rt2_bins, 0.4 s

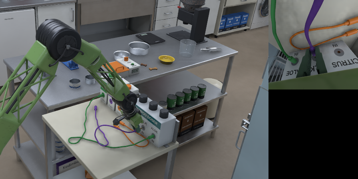R 907 -140 45, 41 -7 -91, 18 98 0, 14. Base. Camera -179 -986 1053, 67 55 -49, 67 -74 9

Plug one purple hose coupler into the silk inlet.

0 135 126 129 128 128 128 255 128 128 128
